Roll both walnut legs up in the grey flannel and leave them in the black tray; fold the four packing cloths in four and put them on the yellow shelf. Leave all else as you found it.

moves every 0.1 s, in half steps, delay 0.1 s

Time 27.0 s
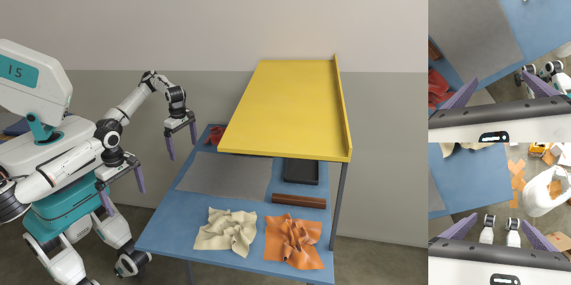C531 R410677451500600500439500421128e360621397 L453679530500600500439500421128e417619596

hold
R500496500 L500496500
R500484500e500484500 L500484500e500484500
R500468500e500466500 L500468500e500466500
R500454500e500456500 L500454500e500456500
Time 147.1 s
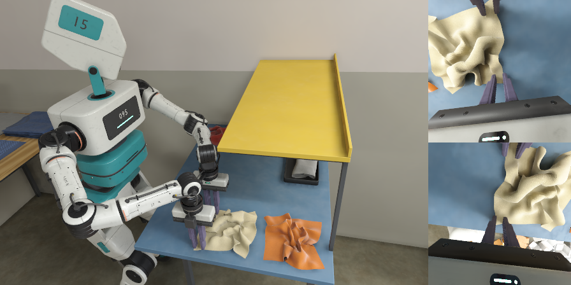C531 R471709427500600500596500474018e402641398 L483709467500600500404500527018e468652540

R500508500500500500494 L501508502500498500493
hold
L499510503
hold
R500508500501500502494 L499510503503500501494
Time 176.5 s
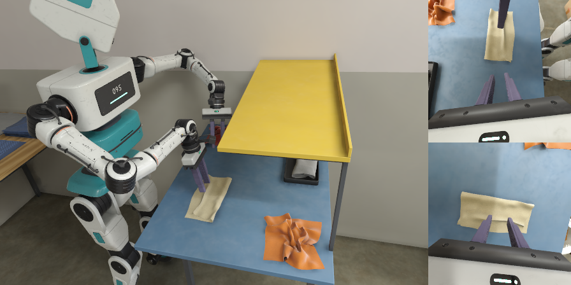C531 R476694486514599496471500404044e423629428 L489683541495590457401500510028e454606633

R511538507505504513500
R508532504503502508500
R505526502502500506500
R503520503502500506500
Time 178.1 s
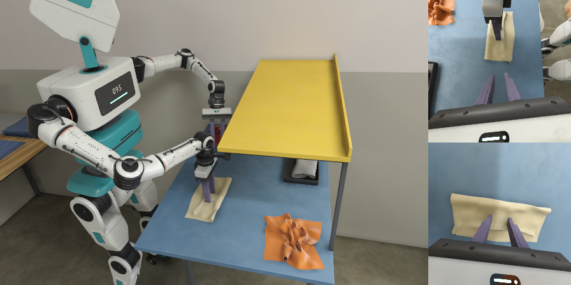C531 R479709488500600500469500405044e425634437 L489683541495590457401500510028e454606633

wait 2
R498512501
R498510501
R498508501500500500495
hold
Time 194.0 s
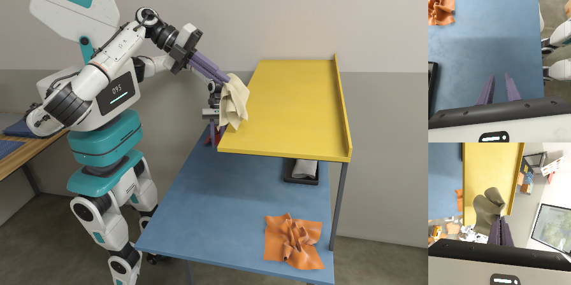C531 R505575453576561479559421484003e412565413 L489683541495590457401499510028e454606633

hold
hold
hold
hold
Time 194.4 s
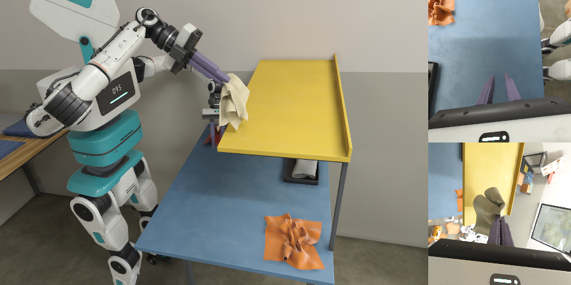C531 R505575453576561479559421484003e412565413 L489683541495590457401499510028e454606633

hold
hold
hold
hold
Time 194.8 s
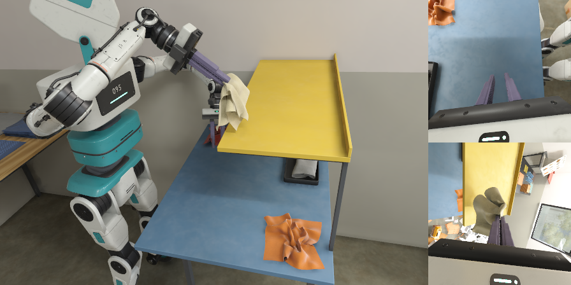C531 R505575453576561479559421484003e412565413 L489683541495590457401499510028e454606633

R518500498
R537500498
R554502496
R564502495
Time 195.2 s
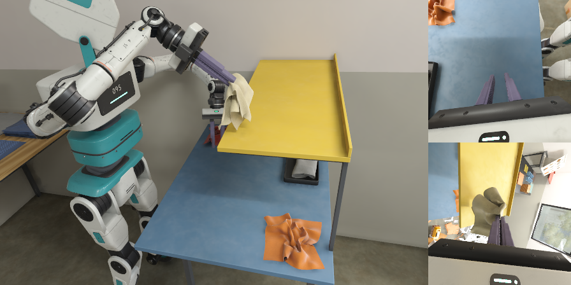C531 R510575452576562479559421484003e414565414 L489683541495590457401500510028e454606633

R569502493
R569502493
R563504493500498500500
R557506493
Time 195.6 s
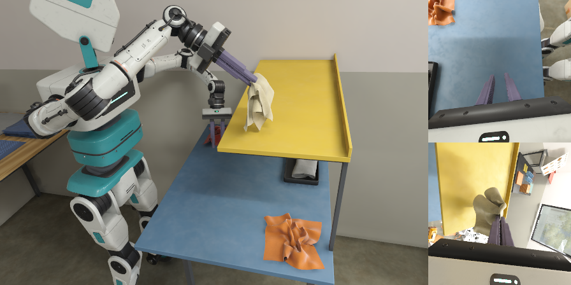C531 R525576451575562479560422484003e420566422 L489683541495590457401500510028e454606633

R550508493e517500530
R546512492
R540518494
R534528494
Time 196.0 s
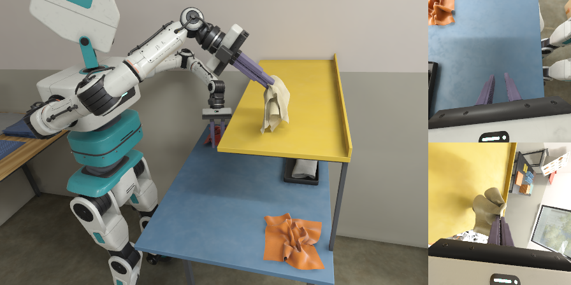C531 R534577449575562479560422484003e424567429 L489683541495590457401499510028e454606633

R518530496
R503530501499500496500
R488530502
R480530505501500497500
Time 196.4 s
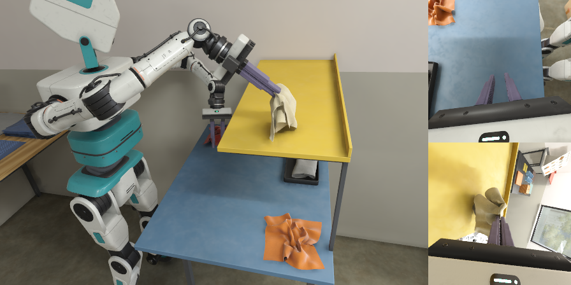C531 R538585449576561479559421484003e426571429 L489683541495590456401500510028e454606633

R475530507501500497500
R471532508499500496500
R472528505
R473526507499500498500
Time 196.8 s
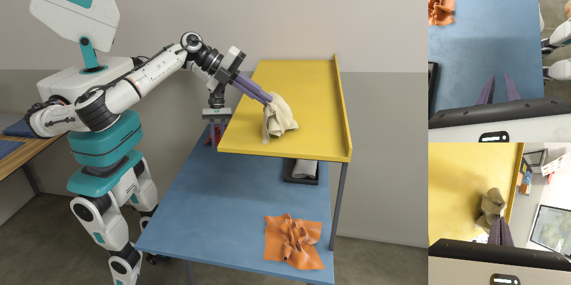C531 R533591450578559479556419484003e424574422 L489683541495590456401499510028e454606633

R473528507499500498500
R473528507499500496500
R473528507
R473526507499500498500e487504481
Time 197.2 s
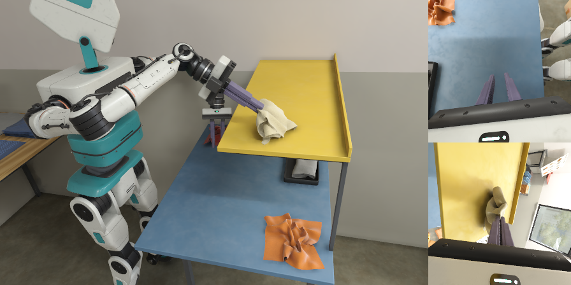C531 R527597452580556479554417485003e421578416 L489683541495590456401499510028e454606633

R475524507499500498500
R475522507499500496500
R475522507
R475518507499500498500
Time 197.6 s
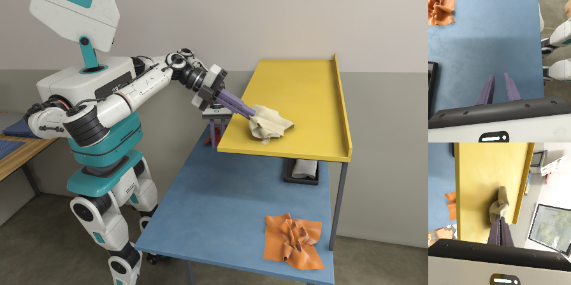C531 R522602453581555478553416485003e419579412 L489683541495590456401500510028e454606633

R475518507499500498500
R475518507499500496500
R477518506
R477516506499500496500
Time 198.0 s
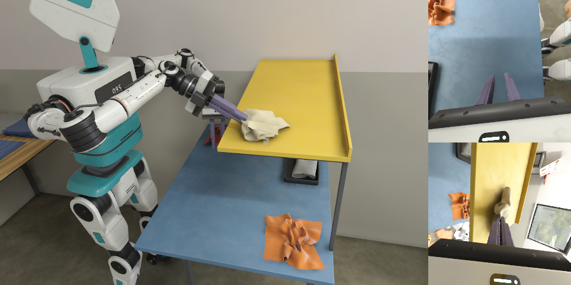C531 R516606455582553478551415485003e417581410 L489683541495590456401499510028e454606633

R479512507
R483510506497500499500
R487508505
R490506501499500498500
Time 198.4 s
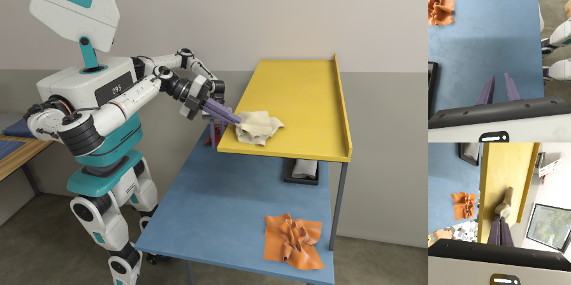C531 R511609456583551477549414487003e416583408 L489683541495590456401499510028e454606633

hold
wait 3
R500500500500500500512
hold
hold
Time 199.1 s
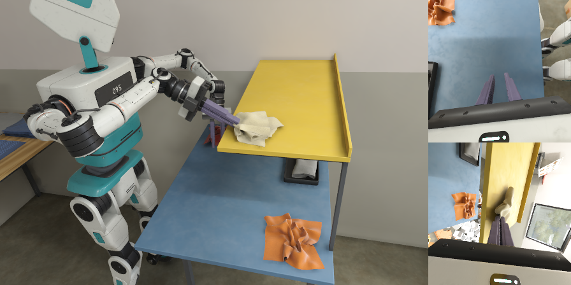C531 R510609456583550477548414487003e415583408 L489683541495590456401500510028e454606633

hold
hold
hold
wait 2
R492498503
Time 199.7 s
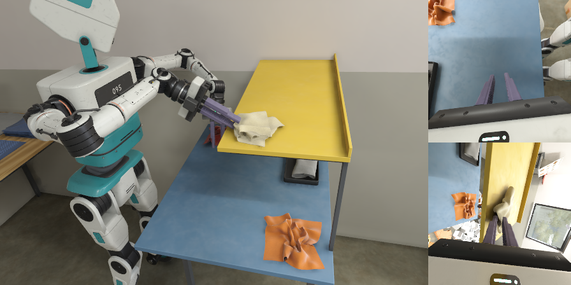C531 R510609456583550477548414487015e415583408 L489683541495590457401499510028e454606633

R485496505
R477492506
R473490507
R475488507
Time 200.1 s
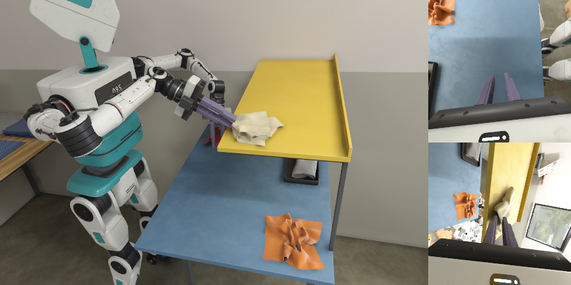C531 R507608457583550477548414487015e415583407 L489683541495590456401499510028e454606633

R479486505503500501515
R484480503509506501500
R492476501517512500500
R496472499524516502500
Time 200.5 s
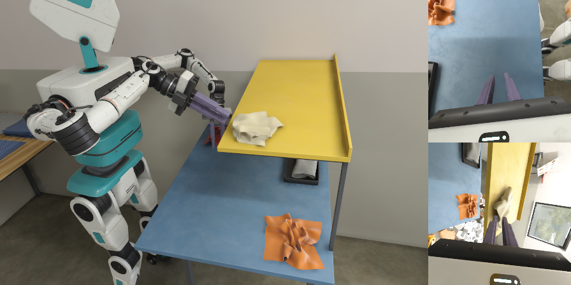C531 R502604458583551477548414481020e414581407 L489683541495590457401499510028e454606633

R495466498528518501500
R494462496528518501500e500482506
R495462493528518501500
R495466493528518501500
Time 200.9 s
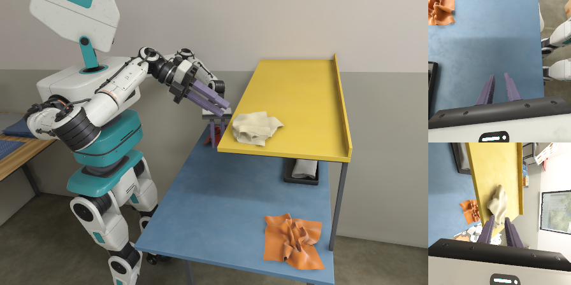C531 R501597457579557478545421458030e414579408 L489683541495590457401499510028e454606633

R496474495528518501500
R499484496528520501500
R499492498527520499500
R501498497527520499500
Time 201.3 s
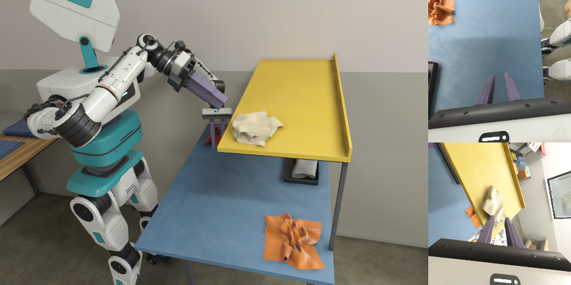C531 R501592456576562479538433436030e415577409 L489683541495590457401500510028e454606633

R503500497527522499500
R503500497525522500500
R505500496525522500500
R507500495525522500500
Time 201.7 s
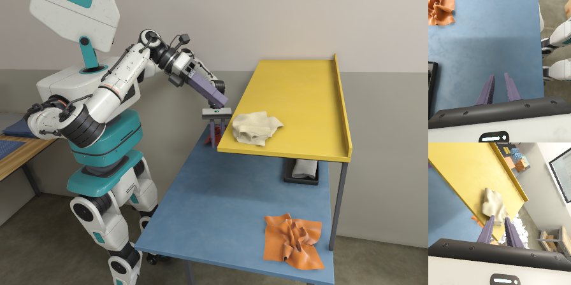C531 R501592456573566480525447419030e416578410 L489683541495590457401499510028e454606633

R509500497525520500500
R509500497527520499500
R511500496527522499500
R513500495525522500500
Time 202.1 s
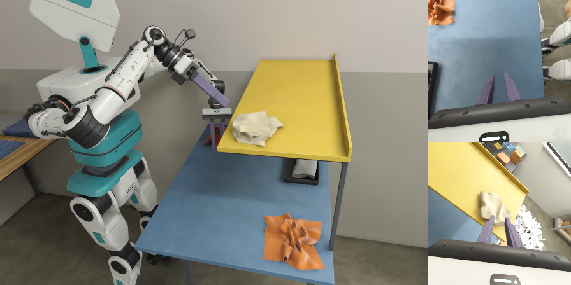C531 R503592455570569482511465407030e418580412 L489683541495590457401500510028e454606633

R513500495525522500500
R516500497527520499500e503502503
R518500496527520499500
R515500495523520498500
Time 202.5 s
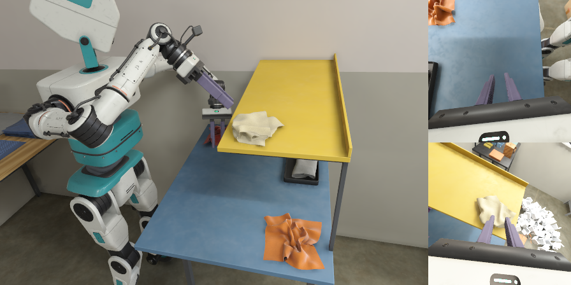C531 R506592454568572485497482402030e420581413 L489683541495590457401500510028e454606633

R514502497521518499500
R512502498516512498500
R508500499510508499500
hold
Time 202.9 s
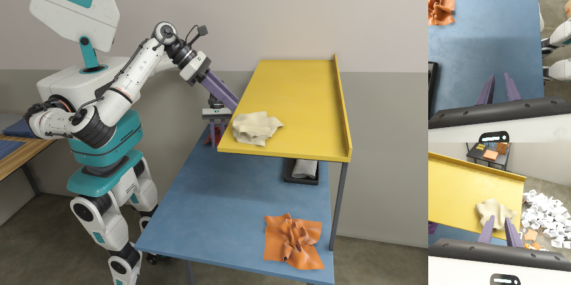C531 R509592453566574488484499401030e421582415 L489683541495590457401499510028e454606633

hold
R500500500500500500500
hold
R501502497501500502504
R507508495501498504500
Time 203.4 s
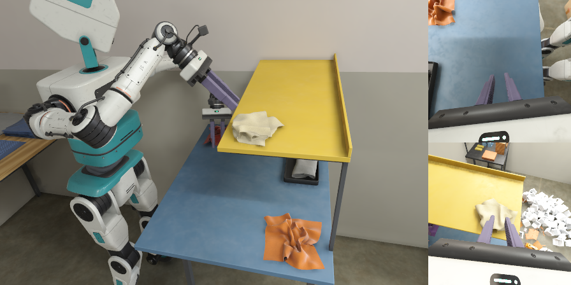C531 R509592453566574488482500402030e421582415 L489683541495590457401499510028e454606633

R513518493500496506500
R518528490501492510500
R521534486501490515500
R521536486502488518500
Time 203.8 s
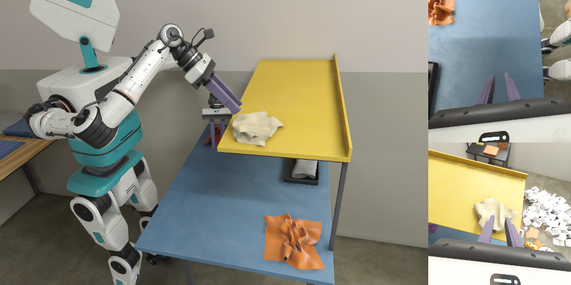C531 R512596452563577491486500401030e422583416 L489683541495590457401500510028e454606633

R518534492502488518500
R514530493502492512500
R511528496500496506500
R509524497499500504500
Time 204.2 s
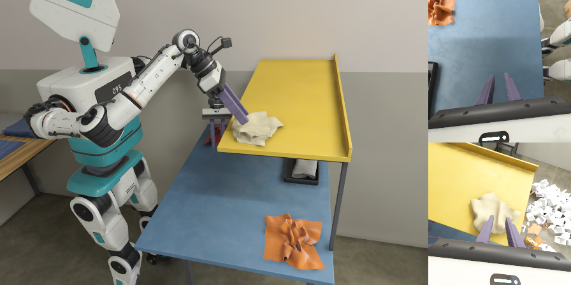C531 R516603450553585497494500400034e424584419 L489683541495590457401500510028e454606633

R508522497501500504500
R506518498501500502500
R504514499501500502500
R502508499
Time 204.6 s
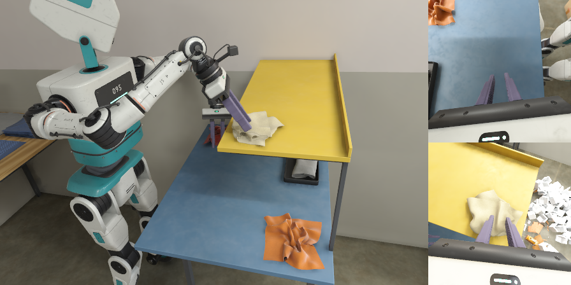C531 R518608449551586497494500400034e425586420 L489683541495590457401500510028e454606633

R500506500
hold
hold
hold
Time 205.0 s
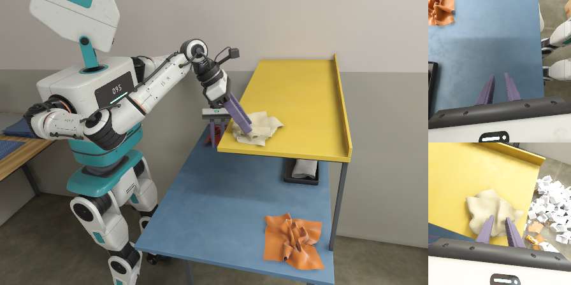C531 R518609449550587497494500400034e426587420 L489683541495590457401500510028e454606633

R500500500498500501490
hold
hold
hold
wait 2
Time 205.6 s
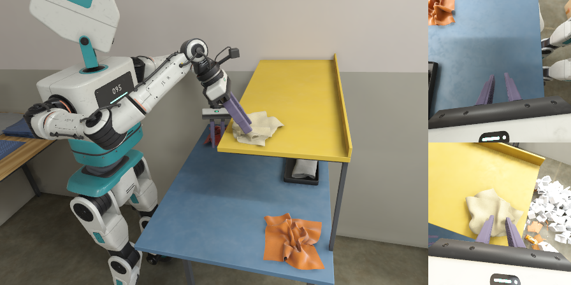C531 R518609449550587497494500400034e426586420 L489683541495590457401499510028e454606633

hold
hold
hold
hold
R500500500500500500490
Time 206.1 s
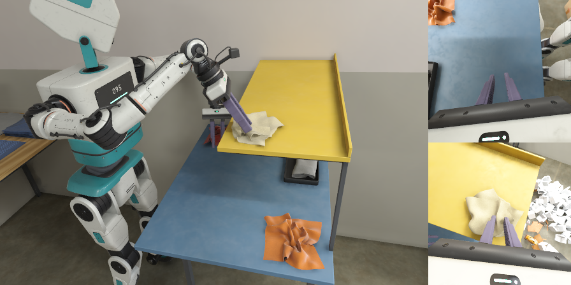C531 R518609449550587497494500400024e426586420 L489683541495590457401499510028e454606633

hold
hold
hold
R500500500500500500493
R500500500500500500493
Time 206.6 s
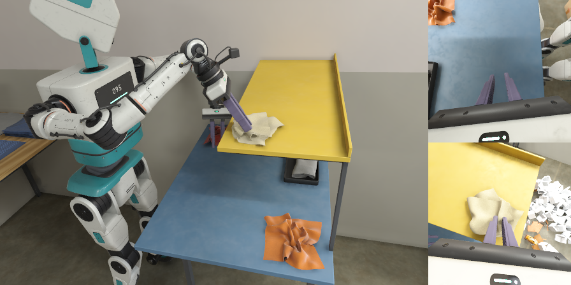C531 R518609449550587497494500400005e426586420 L489683541495590457401500510028e454606633

R502500499500500500495
hold
hold
hold
hold
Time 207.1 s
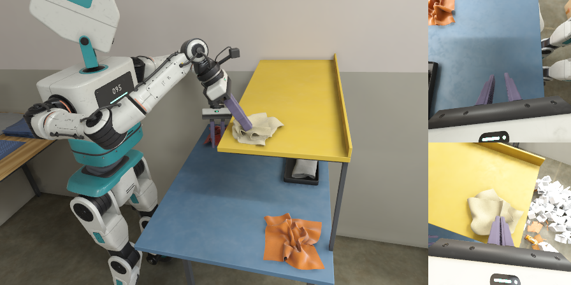C531 R518609449550587497494500400002e426586420 L489683541495590457401499510028e454606633

hold
R500492500
R501480502501500497500
R499468503500500494500
R497462503500500494500
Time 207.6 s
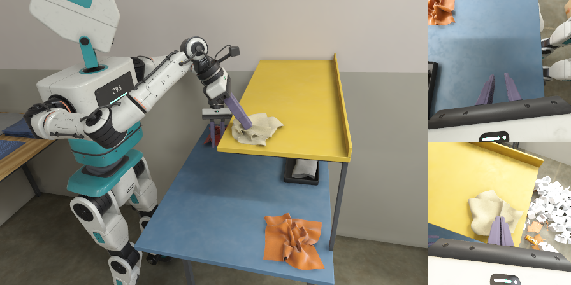C531 R518607449550586497494500400002e426585420 L489683541495590457401499510028e454606633

R495458504500500494500
R494458508499500492500
R493462509499500492500e492482494
R489464510499500492500e491484493
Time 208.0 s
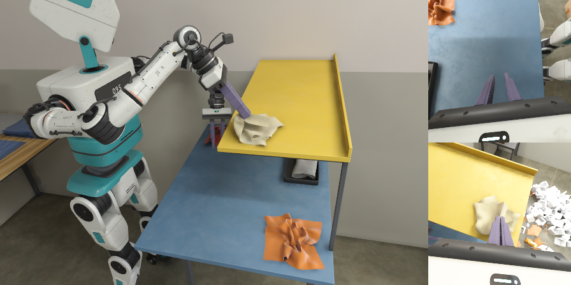C531 R517598450555583497494500400002e425582420 L489683541495590456401499510028e454606633

R481464513501500491500e490488489
R471466519501500491500
R460470525499500492500
R451472530499500490500
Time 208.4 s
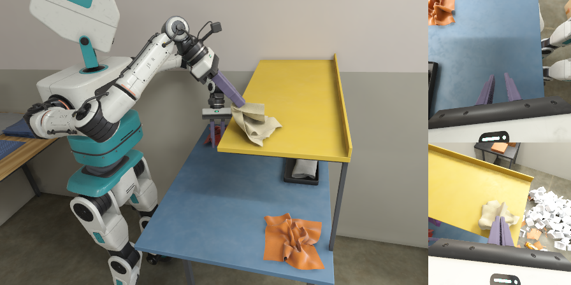C531 R513591453561579497494501400002e423580418 L489683541495590456401499510028e454606633

R448478533499500492500
R448488533500500494500
R447502531
R445518532
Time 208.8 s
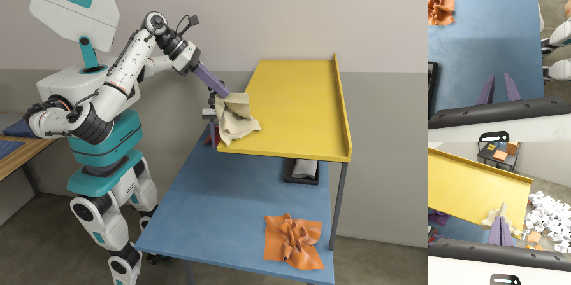C531 R502586460566575496494500400002e420579414 L489683541495590456401499510028e454606633

R444530532e488502485
R444536534e480490479
R448542533e487496486
R456544530e495508491
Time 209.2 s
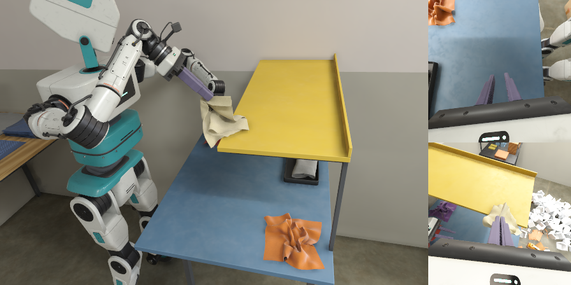C531 R490591467567574496494500400002e417579411 L489683541495590456401499510028e454606633

R465548527500498506500e494496496
R470550523501498510500e495492498
R472554523503500514500
R474560522501500515500
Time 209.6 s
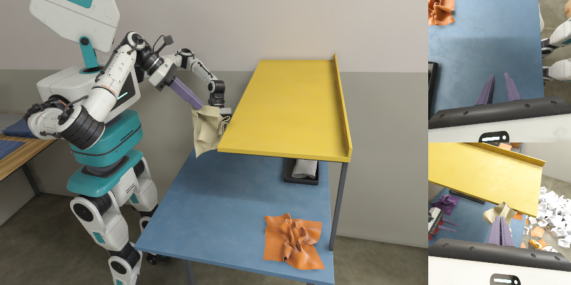C531 R482600472565576496494500400002e416579410 L489683541495590456401499510028e454606633

R478564521501500515500
R481568519501500515500
R485566518501500515500
R490562514500500513500
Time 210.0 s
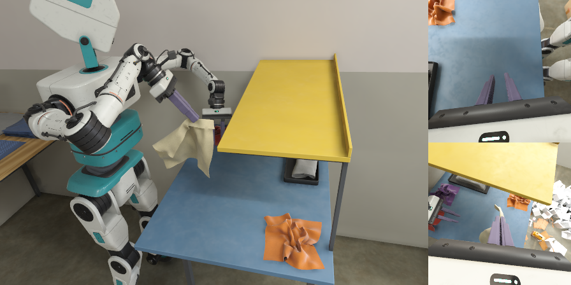C531 R477614477557582497494501400002e419584411 L489683541495590457401499510028e454606633

R495548510501500508500
R498532507500498506500
R499516503
R500504500500500500500
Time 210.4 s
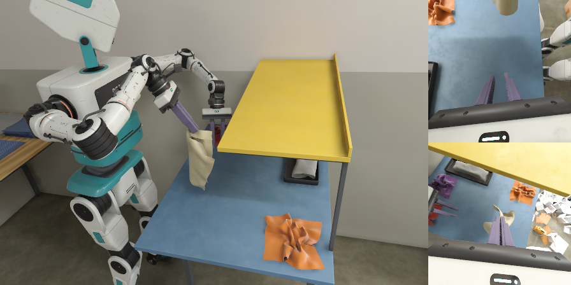C531 R475626480550587497494500400002e421589413 L489683541495590457401499510028e454606633

hold
hold
hold
hold
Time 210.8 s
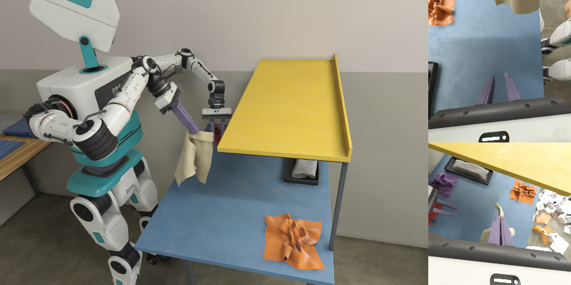C531 R475627480550587497494500400002e421589413 L489683541495590456401500510028e454606633

hold
hold
hold
hold
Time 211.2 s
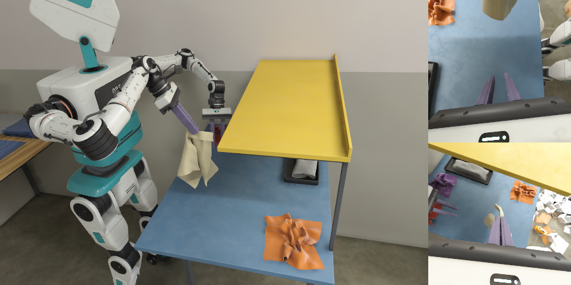C531 R475627480550587497494500400002e421589413 L489683541495590457401499510028e454606633

hold
hold
hold
hold
